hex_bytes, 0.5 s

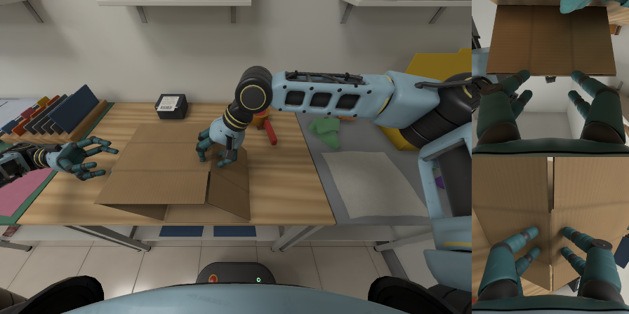R -65 350 282, -46 89 0, -89 -46 0, 34, tips 19 -26 131, 19 25 131, -19 25 131, -19 -26 131. L -381 359 281, 100 0 0, 0 0 100, 60, tips 18 38 131, 19 -38 131, -19 -38 131, -19 38 131. Base. Head 0 52. Camera 499, 0 78 62, 100 0 0

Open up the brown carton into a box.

7FC6FA6286CA7FD7FEB1580080080080080080080080080080080E801800800800800800800757800800800800800800800800800800800800800800800800800
